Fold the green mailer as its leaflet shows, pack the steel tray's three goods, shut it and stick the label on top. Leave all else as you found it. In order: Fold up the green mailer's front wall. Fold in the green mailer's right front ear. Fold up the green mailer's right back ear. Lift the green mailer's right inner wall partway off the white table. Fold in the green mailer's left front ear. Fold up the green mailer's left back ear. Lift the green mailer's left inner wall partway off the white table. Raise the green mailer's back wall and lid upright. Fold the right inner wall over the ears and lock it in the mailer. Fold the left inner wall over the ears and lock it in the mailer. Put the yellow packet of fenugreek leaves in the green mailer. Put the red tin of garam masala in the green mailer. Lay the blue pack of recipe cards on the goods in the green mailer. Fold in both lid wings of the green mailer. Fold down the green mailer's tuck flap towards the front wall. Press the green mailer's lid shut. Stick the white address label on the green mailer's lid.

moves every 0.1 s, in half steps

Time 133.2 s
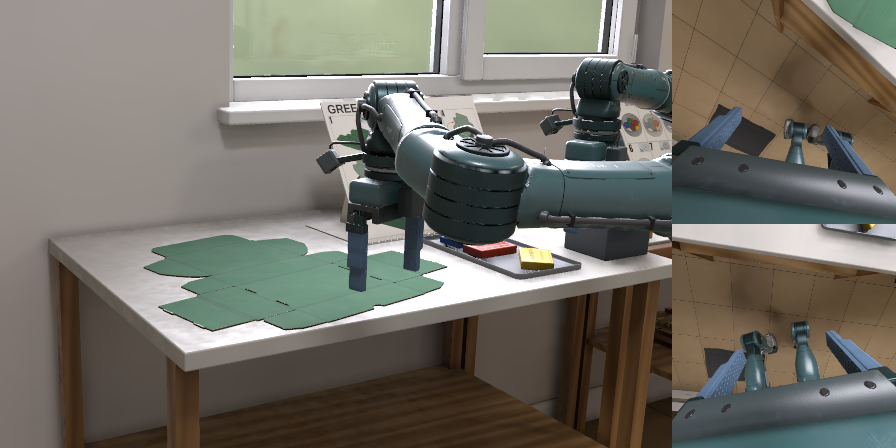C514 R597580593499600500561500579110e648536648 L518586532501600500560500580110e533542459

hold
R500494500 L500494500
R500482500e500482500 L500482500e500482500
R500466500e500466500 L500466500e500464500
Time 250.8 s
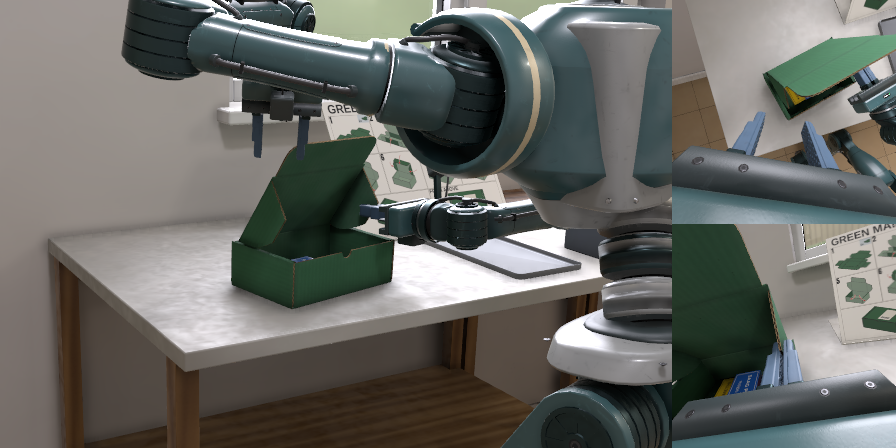C514 R513586638430505571571501570002e619576634 L480555588496591541600504501051e457510493

L502464524469554509500
L506474547469556509500e513468594
L508484565471556509505e524470615
L511490575471554509500
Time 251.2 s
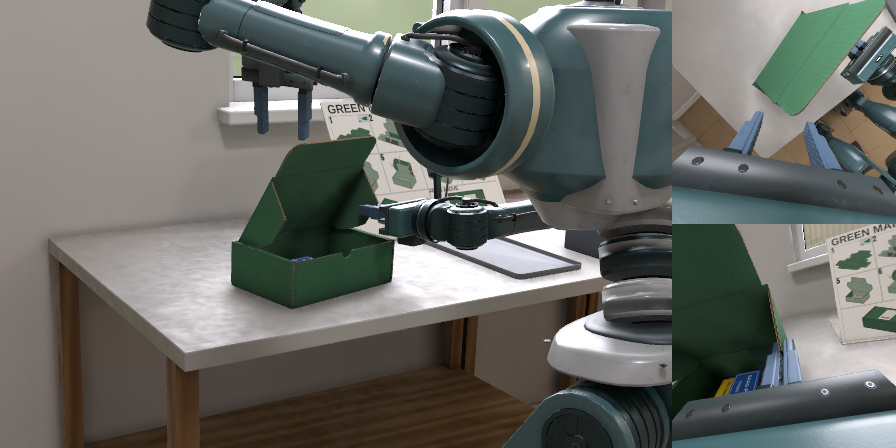C514 R513586638430506571571501570002e618577634 L481550599503598519591506460056e460503512

L511492579473552510500
L515500580473550510500
L521510576477544508500
L536528572487526505500
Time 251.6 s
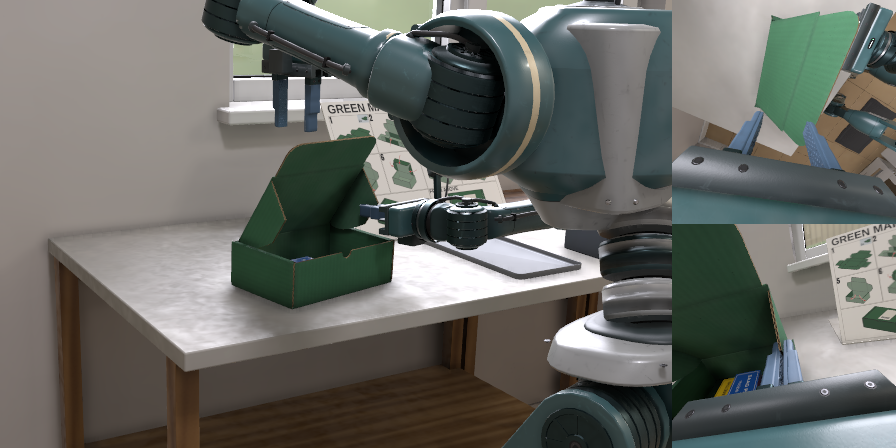C514 R513586638430506571571501570002e619577634 L486551616501600500572499430056e471502539

L544542562498508504503
L531532537e527510537
L511512513
hold
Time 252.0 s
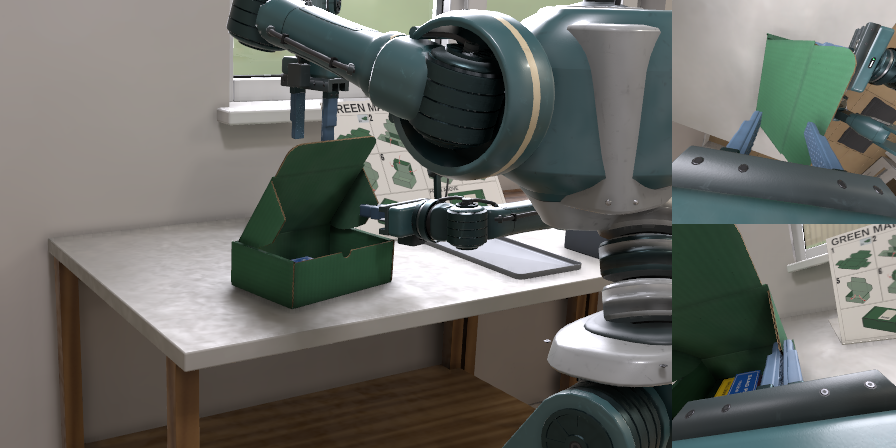C514 R513586638430506571571501570002e619577634 L492556623499600500571500430059e477505549

hold
hold
hold
R500500500500500502504 L513512493
L524528484
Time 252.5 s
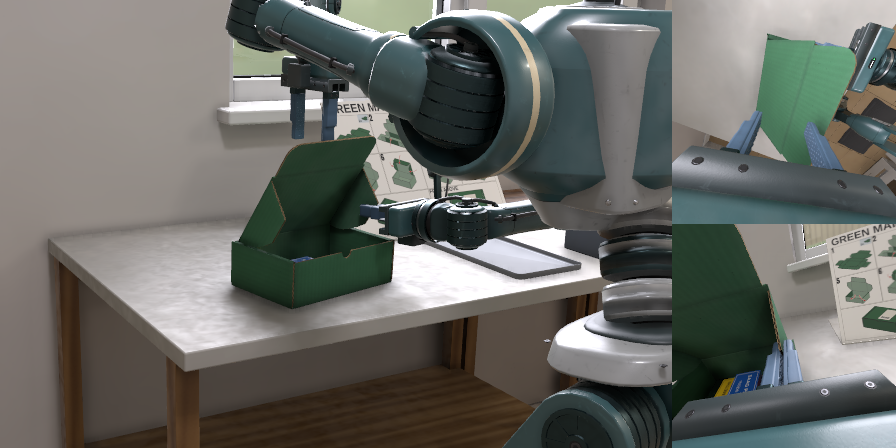C514 R513586638430506571571501570002e619577634 L492557622499600500571501430059e477505548

L524540482
L518546484
L511552491
L502556498
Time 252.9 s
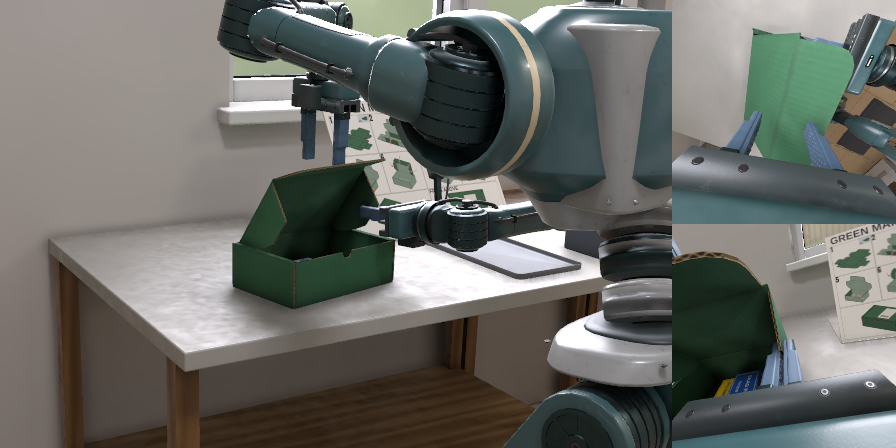C514 R513587638430506572572501570002e619577634 L497565619500600500571500429060e474509547

L491554507e499520506
L485550513500498500494
L487538513
L491528509502500502500
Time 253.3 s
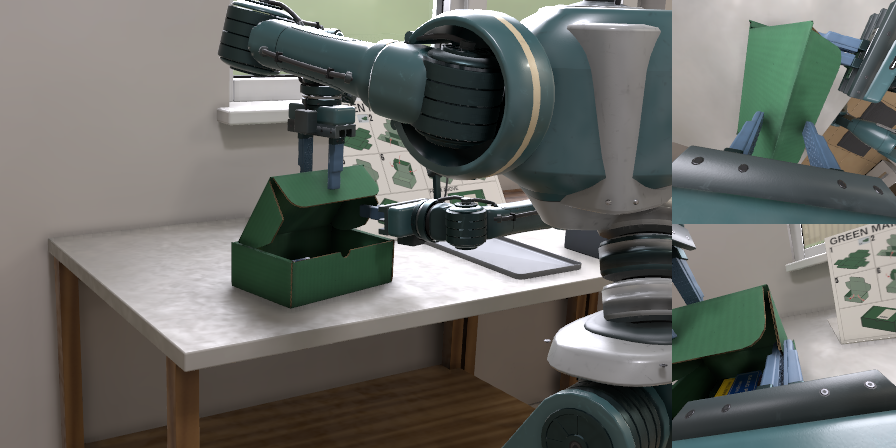C514 R513586639431506572572501569003e618577634 L495575620501600499571499430054e475513548

L495516506502500502494
R498496496500498502511
R501496494 L498504502502500502494
R505500494500498500513
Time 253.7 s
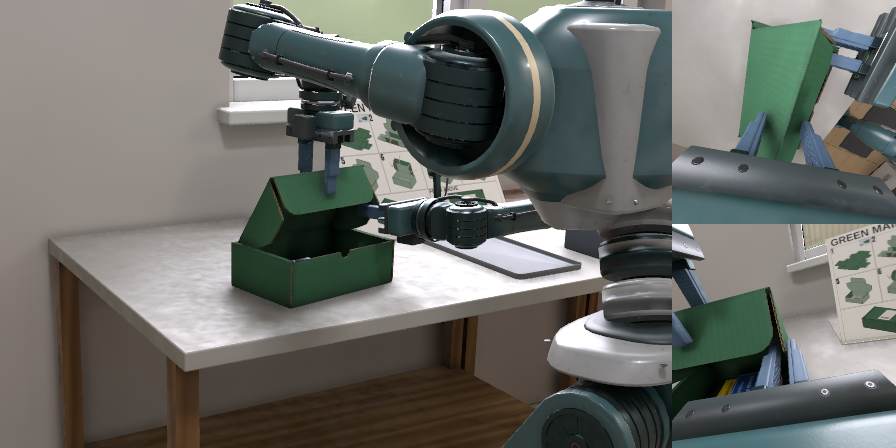C514 R513585638430505571572501570014e618577634 L494576621500600500571500430046e475514548

R515502487
R528500478500500500507e516498499
R550496483e538490503
R568492498500500500504e559480510
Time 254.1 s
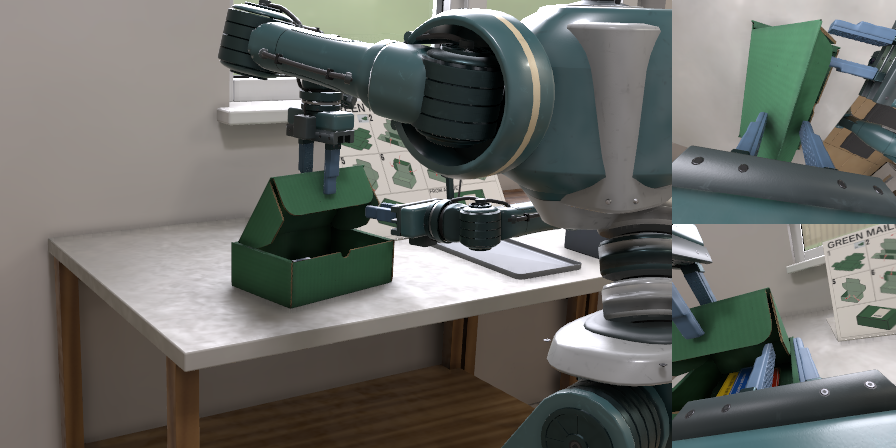C514 R519585634430506571571501570027e623576634 L494576621499600500571501429045e475514548

R569490518503498494500e569466518
R555488535505498488500e562454522 L500504500
R537488536508496479500e546450522 L504512496507500507500
R525490528509494473500 L509520493515500513500
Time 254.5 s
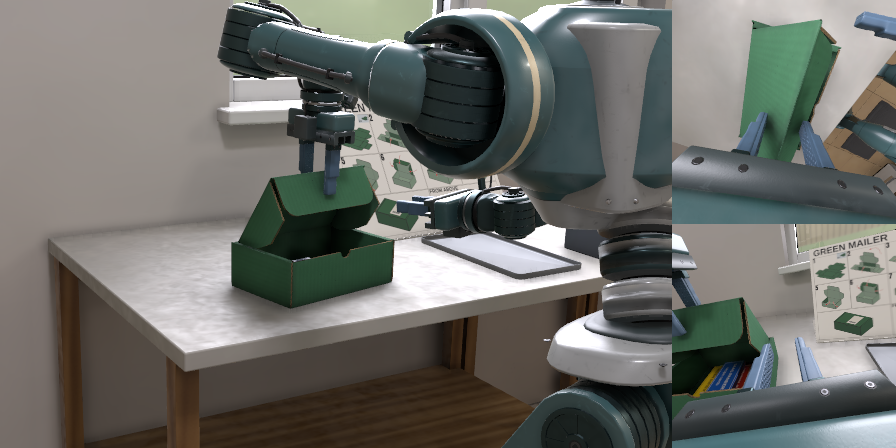C514 R532583640429510570570492571031e636567638 L495577620497600502571504430045e474513547

R518490524509492469500 L511524489516500518500
R516490524511492467500 L509524491516500518500
R518490524511492467500 L509524491518500518500
R518490524509494469503 L507526491518500518500
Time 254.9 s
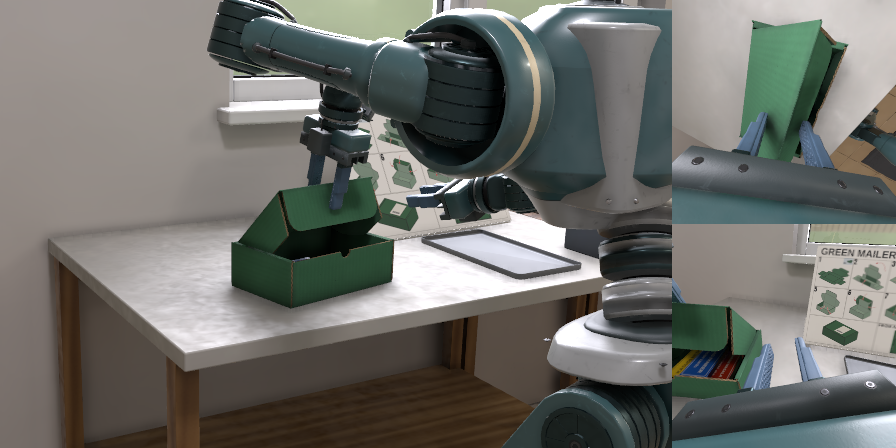C514 R536581645429522567561471574031e642557642 L497581618484597516569523431045e472512544

R518490524509494469500 L507526493516500518500
R518488524509492469500 L507526493516500518500
R518488524511492469500 L505526494518500518500e504494502
R516490522509494471500 L505526494518500518500e505498507
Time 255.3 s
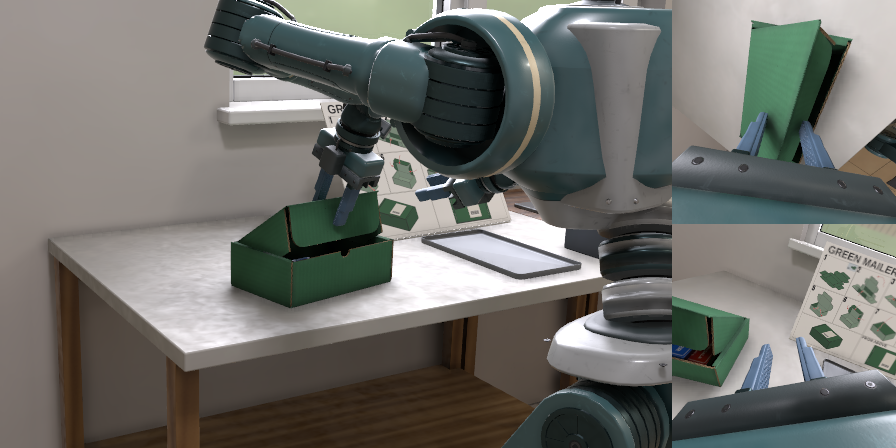C514 R540578650432533565548453574034e646549644 L499586617471591528565540436045e472511544

R511494515506496480500 L505526494516500518500
L505524494515500515500
L502516498509500509500
hold
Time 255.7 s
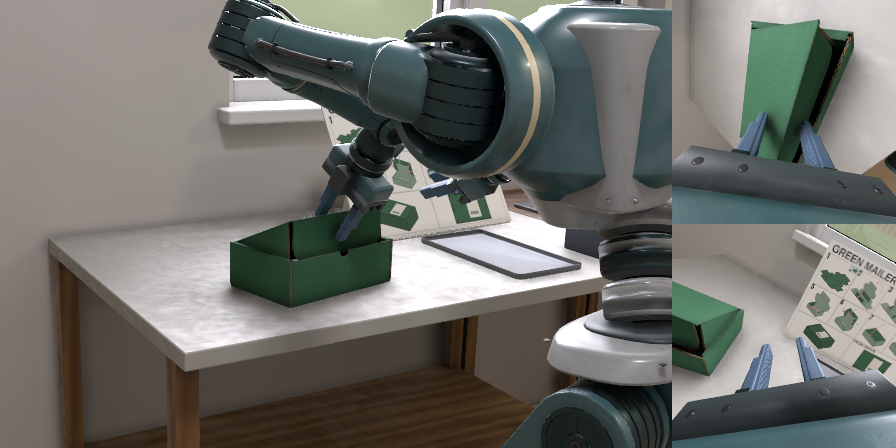C514 R541577652434537565542447574034e647546644 L500590616461584538560554441045e473513546

hold
L498502500500500500500
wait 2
R527504533507500493500 L502502496493500493509
R556506565515498485500 L507504493485500485520
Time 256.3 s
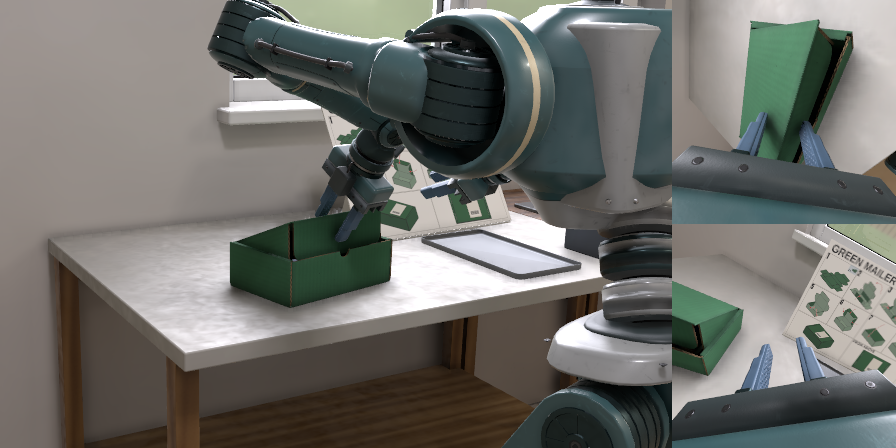C514 R543578654435538566541445573034e649545644 L500590615463585536561552440048e472513545

R578506569518498484500 L511504491482500482500
R585504554516498483500 L511502489482500482519
R592504543515498485500 L513502487482500480500
R595504535513498487500 L513506487482500482500
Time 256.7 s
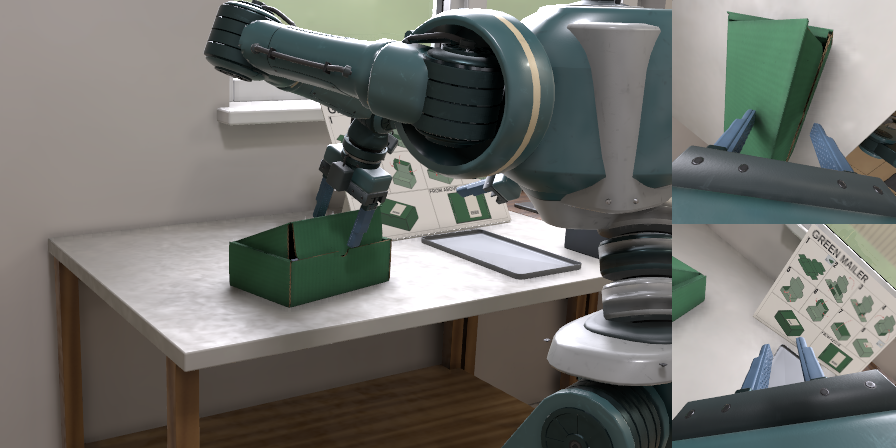C514 R561578667438536569533431565034e666531636 L502591613475594524567534434076e471514544

R600504527511498487500 L511520489485500487500
R601504519511498487500 L509532491491500491500
R600504509513498489500e544438442 L507538493493500491500
R602504501513498489500 L505538494493500493500
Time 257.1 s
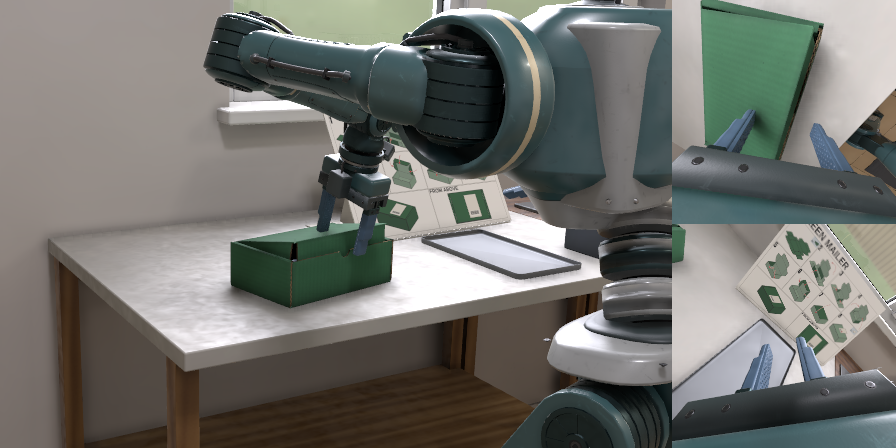C514 R584579671440536572525423559034e677515624 L504596611483597516569523432076e471518544

R601502491511498489500 L502530498e503514506
R602504483511498487500 L500522498e504504504
R597504473515500485500 L500512500
R594504462515498485500
